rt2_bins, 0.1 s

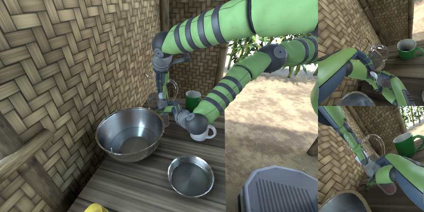R 840 74 82, 90 -10 -42, -11 -99 0, 21, tips 15 24 147, 23 64 143, 6 57 144. L 806 56 173, 0 6 -100, -49 87 6, 47, tips 15 -10 146, 23 -72 144, 6 -72 144. Camera 615 634 528, 29 -77 -56, -95 -31 -5

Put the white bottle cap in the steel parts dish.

0 128 128 128 128 128 128 242 128 128 128 128 128 128 128 128 128 129 128 128 128 128 113 171 128 122 129 127 131 127 127 130 127
